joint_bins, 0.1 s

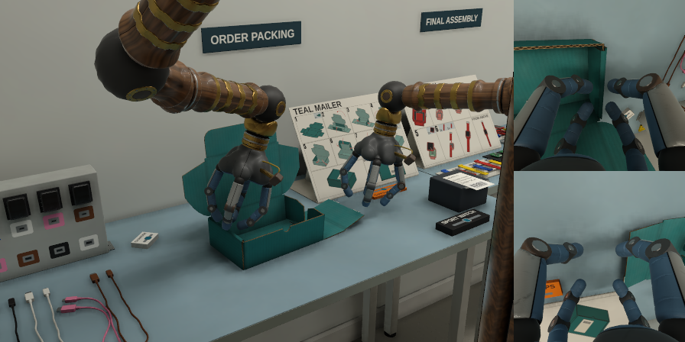R joints 64 39 -86 79 50 -76 -31, 668 -328 50, 7 21 -97, 69 69 20, 76, tips 0 -48 179, 48 0 179, 0 48 179, -48 0 179. L joints 24 58 -104 81 46 -91 28, 655 106 99, 7 35 -93, -77 61 17, 40, tips 0 31 179, 28 0 178, 0 -28 179, -28 0 179. Torso joints 573. Base. Camera -294 558 590, 82 -46 -34, -50 -87 -4

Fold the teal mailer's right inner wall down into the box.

128 128 128 127 128 128 128 99 128 128 128 128 128 128 128 128 128 128 128 128 128 128 129 128 129 127 127 57 128 127 128 128 128 128 128 128 128 128 128 128 128 128 128 128
